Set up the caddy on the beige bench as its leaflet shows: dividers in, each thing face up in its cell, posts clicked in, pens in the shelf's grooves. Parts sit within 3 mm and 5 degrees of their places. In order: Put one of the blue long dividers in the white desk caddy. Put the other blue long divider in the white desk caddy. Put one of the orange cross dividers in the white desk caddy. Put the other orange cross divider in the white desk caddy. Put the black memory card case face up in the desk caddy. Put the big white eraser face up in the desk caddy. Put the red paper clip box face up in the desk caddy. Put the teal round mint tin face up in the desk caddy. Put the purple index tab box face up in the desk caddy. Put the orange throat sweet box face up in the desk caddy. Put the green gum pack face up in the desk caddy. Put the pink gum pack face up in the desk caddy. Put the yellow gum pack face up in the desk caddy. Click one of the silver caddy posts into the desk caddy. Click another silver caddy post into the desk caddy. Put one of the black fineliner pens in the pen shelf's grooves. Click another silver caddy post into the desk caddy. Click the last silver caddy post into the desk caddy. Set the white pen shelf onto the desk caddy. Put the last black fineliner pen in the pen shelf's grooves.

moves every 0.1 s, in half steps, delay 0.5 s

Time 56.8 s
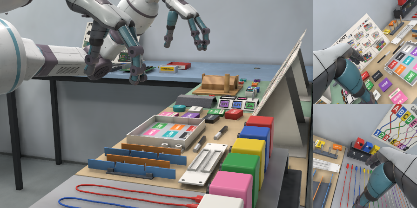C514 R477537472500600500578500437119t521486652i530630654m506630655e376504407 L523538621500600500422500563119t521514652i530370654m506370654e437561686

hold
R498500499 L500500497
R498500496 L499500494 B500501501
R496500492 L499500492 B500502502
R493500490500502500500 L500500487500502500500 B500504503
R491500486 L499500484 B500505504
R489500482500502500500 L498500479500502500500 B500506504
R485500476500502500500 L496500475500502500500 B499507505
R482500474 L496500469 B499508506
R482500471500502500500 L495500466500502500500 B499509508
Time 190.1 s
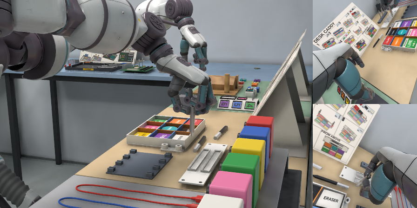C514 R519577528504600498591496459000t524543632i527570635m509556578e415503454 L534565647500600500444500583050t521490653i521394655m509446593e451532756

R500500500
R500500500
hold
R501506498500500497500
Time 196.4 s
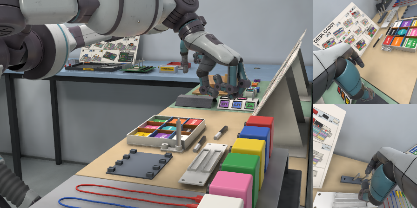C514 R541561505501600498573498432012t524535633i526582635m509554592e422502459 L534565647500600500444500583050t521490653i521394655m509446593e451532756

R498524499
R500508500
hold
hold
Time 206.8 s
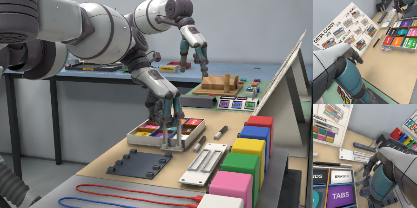C514 R504587534501600495563495423000t524542634i530570636m509556579e428505462 L534565647500600500444500583074t521507653i522379655m509446593e451532756

Rt501494500i498512499m500500507 Lt502489483i502511487
Rt501498500i497508500m500500507 Lt502491483i503510483
Ri498501500m500500507 Lt502493489i503509487
Rt500501500i498498500m500499506 Lt501492495i502509493
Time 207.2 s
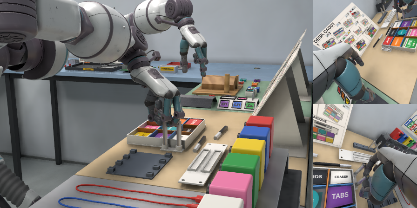C514 R504586534502600495564495423003t524540633i530572636m509556579e427505462 L534565647500600500444500583054t521492653i521389655m509446593e451532756

Rm500499505 Lt500491499i501510498
Rm500499503 Lt499491500i501510500
Lt500495500i501505500
Lt500499500i500504500
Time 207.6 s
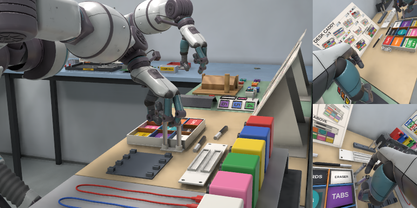C514 R504586534502600495564495423015t524534633i528584635m509556585e428505462 L534565647500600500444500583032t524478638i523405642m509446593e451532756

Li500502500
Lt500499500
Lt500497500
Lt500500499i500502499
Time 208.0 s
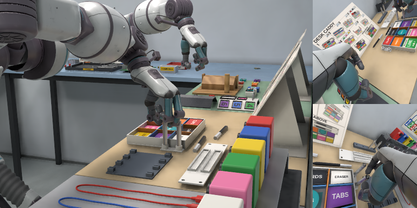C514 R504586534502600495564495423013t524535633i526582635m509554592e428505462 L534565647500600500444500583017t524468634i525416635m509446593e451532756

Lt501497498i501504498m500500498
Lt500498500i500500499m499500500
L500502493500498500500t500498500i500501500m500500499
L504506481500496500500t500497499i500503499m500500497
L509512457500490503500t500501500i500499501m500500501
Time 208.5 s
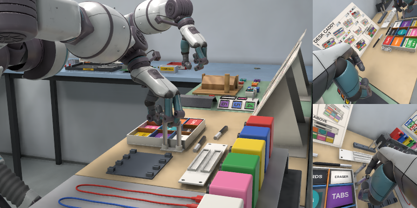C514 R504586534502600495564495423012t524535633i526582635m509554592e428505462 L534565647500600500444500583011t524465634i526420636m509446593e451532756

L515518434498486503500t500500501
L519524412498480503500e557466460
L523530400498478503500e567464450
L523532392498476503500e575462439
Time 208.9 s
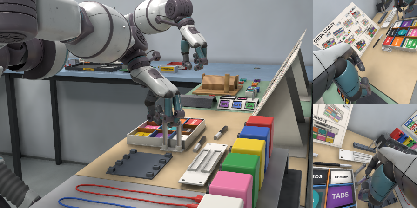C514 R504586534502600495564495423012t524535633i526582635m509554592e428505462 L534565646500600500443500582009t524463633i526422635m509446592e451532756

L523532392496476502500e576464432
R500492500 L524530391494476501500
R500480500 L523532392493476502500
R500456500e487474500 L521532391493476502500
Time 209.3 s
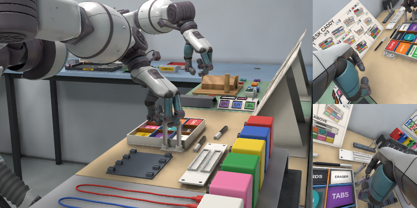C514 R504586534502600495564495423012t524535633i526582635m509554592e428505462 L537569632497600499435499576009t524463633i526421635m508446593e459526750

R501434498e482460504 L521532391494474501500
R510416490 L524530391494474501500
R523412472 L523530392494476501500e566488397
R543430449 L523534400494478501500e558496406
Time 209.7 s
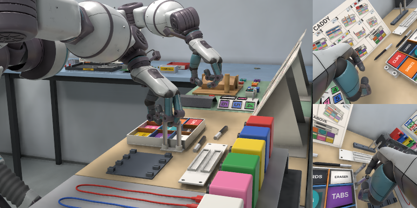C514 R504585534502600495564495423012t524535633i526582635m509554592e427505462 L541576610495600496423499564009t524463634i526421635m508446593e474519736

R560458430502500501500 L519544412496480499500e549506417
R570484420 L515546436496486499500
R572496417501500498500e488518483 L508544469498492499500
R572502417e489516484 L503532492
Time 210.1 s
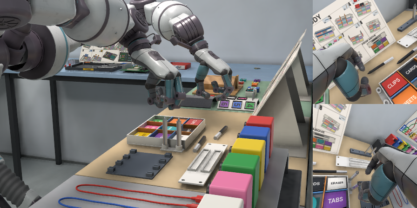C514 R505571533502600495564495423012t524535633i526582635m509554592e424498462 L545582588493599491413498550009t524463634i526421635m508446593e488512718

R571500418e496516489
R569500417501500498500e500516493 L499502502498500499500
R571502415
R571512415
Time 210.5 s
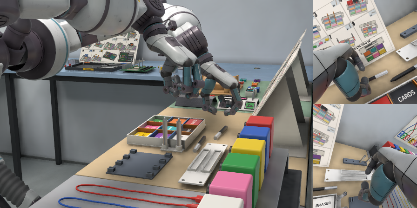C514 R517564519500600496564496423012t524535633i526582635m509554592e419497459 L548590572493599488408498539009t524463634i526421635m508446593e498512701

R570526420501500496500e514528498
R557546433e516530499
R539566454500500497500e514532498
R521570476 L500500500
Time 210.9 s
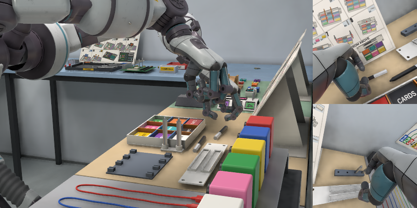C514 R531563502500600497564497423012t524535633i526582635m509554592e419500458 L548593572494599488408499539009t524463634i526421635m508446593e499514699

R509556492
R503534500
R499516502
R499504502
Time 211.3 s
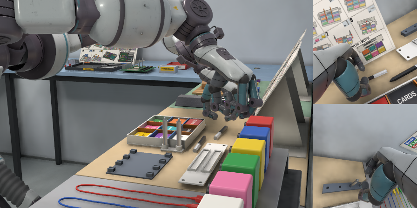C514 R543569487501600498563498423012t524535633i526582635m509554592e421506457 L548593572494599488408499539009t524463634i526421635m508446593e499514699

hold
hold
R502510501t500501500i500499500 L501516498
R502522504 L501532498499500502500
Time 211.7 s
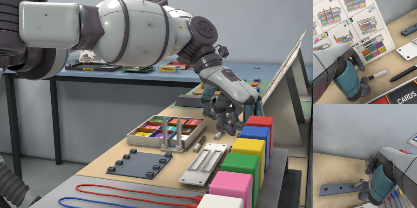C514 R545579485501600498564497423012t524535633i526582635m509554592e423511457 L548593572494599488408499539009t524463634i526421635m508446593e499514699

R505534504 L500546500
R503538502i500499500 L502548501
R500532500e504508501 L500542500
R500522500 L500528500
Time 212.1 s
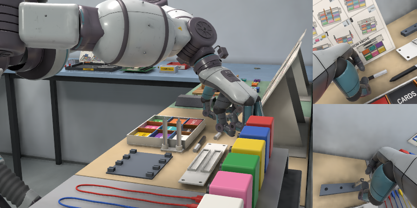C514 R545579485502600498564497423012t524535633i526582635m509554592e423511456 L548593572494599488408499539009t524463634i526421635m508446593e499514699

L500512500
R500502500
R500500500
hold
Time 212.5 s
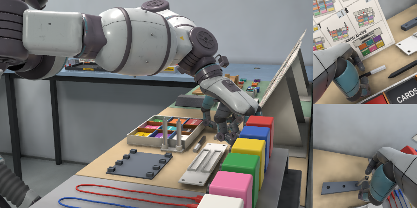C514 R546586486501600498564497423011t524536633i526581635m509554592e424514457 L548602572493599488408498539009t524463634i526421635m508446593e500517698

hold
Rt499502500i500497500 Lt500497500i500503500
Rt500504500i501496500 Lt499495500i500505500
Ri501496500
Rt500503500i500496500 Li501504501
